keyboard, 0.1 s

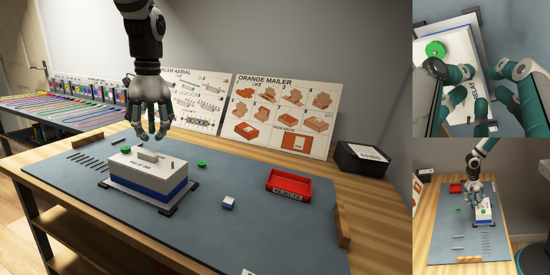R -135 198 496, 1 100 0, 100 -1 -7, 35, tips 0 -26 147, 24 -7 146, 15 20 147, -16 21 147, -24 -8 147. Base. Camera 338, 2 38 92, 100 -5 0

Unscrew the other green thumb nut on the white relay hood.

> a17 s7 e9 x1
